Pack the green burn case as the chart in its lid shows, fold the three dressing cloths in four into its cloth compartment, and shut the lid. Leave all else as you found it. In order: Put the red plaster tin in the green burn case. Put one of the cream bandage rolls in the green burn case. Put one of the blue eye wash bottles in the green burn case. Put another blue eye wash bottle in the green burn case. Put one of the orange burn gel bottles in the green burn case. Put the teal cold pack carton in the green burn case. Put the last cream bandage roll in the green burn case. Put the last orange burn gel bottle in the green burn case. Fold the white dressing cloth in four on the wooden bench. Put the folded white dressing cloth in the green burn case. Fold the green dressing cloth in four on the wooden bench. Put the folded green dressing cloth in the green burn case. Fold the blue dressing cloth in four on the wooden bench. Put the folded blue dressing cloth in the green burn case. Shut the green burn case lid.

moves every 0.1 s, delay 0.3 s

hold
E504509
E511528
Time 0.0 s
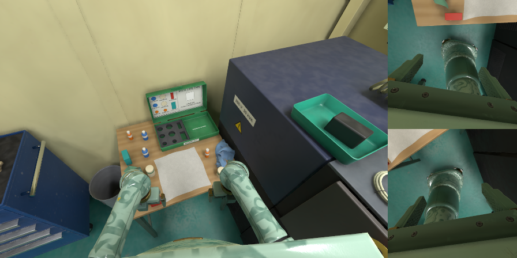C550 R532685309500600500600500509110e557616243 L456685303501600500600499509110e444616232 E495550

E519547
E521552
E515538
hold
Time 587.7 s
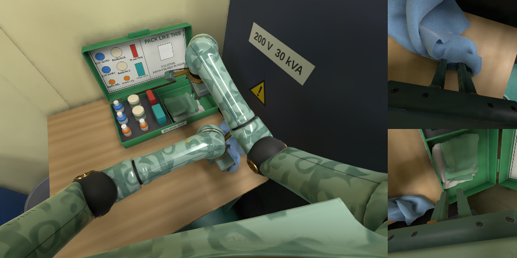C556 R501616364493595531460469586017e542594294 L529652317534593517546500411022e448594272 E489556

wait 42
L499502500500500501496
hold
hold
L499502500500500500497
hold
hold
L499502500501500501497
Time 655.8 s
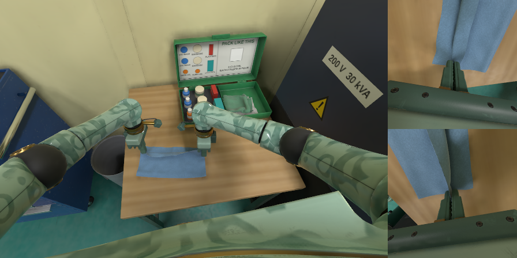C556 R511667329504598479504520598002e563592299 L448666332505598480496480402002e423582282 E489556

R500500502500500500509 L501499502500500501505
R500500503 L501499503
R500499503500500500505 L500500503500500500505
R500499503 L500500503
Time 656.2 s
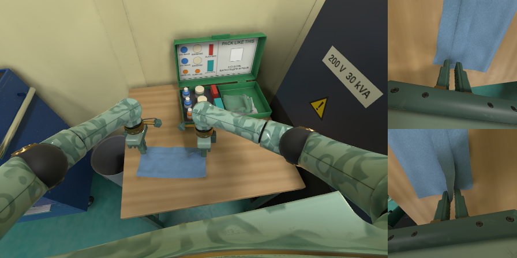C556 R511667330504598479504520598010e563592299 L448667333505598479496480402011e424582282 E489556

R500500503500500500505 L500500503500500500505
R500500504 L501499503
R501499504 L501499503
R501499503 L500499503
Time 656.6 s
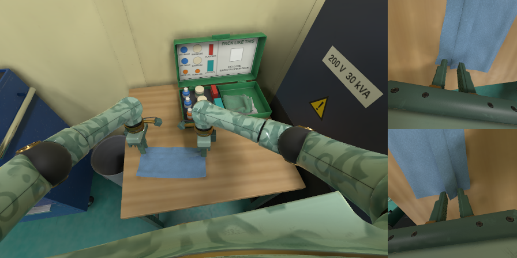C556 R511668331504598479504521598021e562592300 L448666334504598479496479402021e426581283 E489556

R500500502 L499500502
L500500502
R500499501
hold
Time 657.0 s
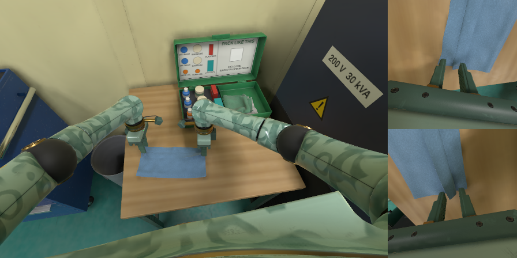C556 R511668333504598479504521598026e561591300 L448666335504598479496479402026e429580284 E489556

hold
hold
R500500499501500500503 L500499500
R500500499502500500506 L500498500
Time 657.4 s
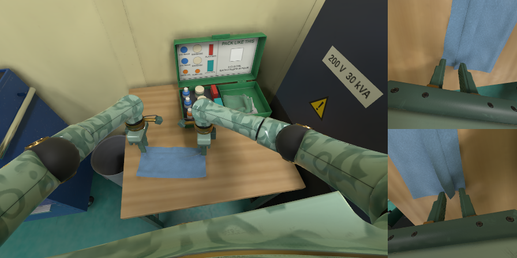C556 R511667333504598479504521598026e561591300 L448666336504598479496480402026e430580285 E489556

R500500498503500500500 L500497499501500500500
R501500498505500500500 L499497499502500499503
R501501498507500500500 L499496499502500499500
R501501498507500500505 L500495499
R501501498507500500500 L500495499502500500500
